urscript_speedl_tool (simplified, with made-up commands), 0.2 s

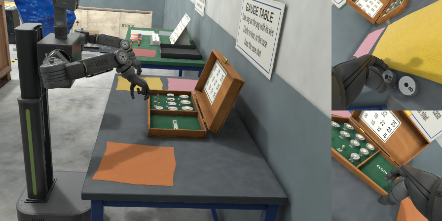R -82 561 1472, 0 100 0, 100 0 5, 41, tips 12 13 105, 20 66 106, 6 66 106, -8 34 55, -18 33 50. L -162 690 2244, 0 100 0, -85 0 53, 29, tips 13 -19 104, 20 -60 105, 5 -60 105, -8 -34 51, -18 -33 46. Base. Camera 703, 3 39 92, 100 -7 0

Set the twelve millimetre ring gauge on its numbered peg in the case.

right: speedl(in_tool([0.000, 0.000, 0.000, 0.00, 0.00, 0.00]), a=5)
right: rq_move(126)
right: set_thumb([0.000, 0.000, 0.000])
right: set_index([0.000, 0.000, 0.000])
right: set_middle([0.000, 0.000, 0.000])
right: set_ring([0.000, 0.000, 0.000])
right: set_little([0.000, 0.000, 0.000])
left: speedl(in_tool([0.000, -0.001, -0.010, 0.00, 0.00, 0.00]), a=5)
left: rq_move(211)
left: set_thumb([-0.003, 0.008, 0.005])
left: set_index([0.000, -0.005, 0.003])
left: set_middle([0.002, -0.005, 0.002])
left: set_ring([0.000, 0.001, -0.006])
left: set_little([0.000, 0.000, 0.000])
set_base([0.000, 0.000, 0.00])
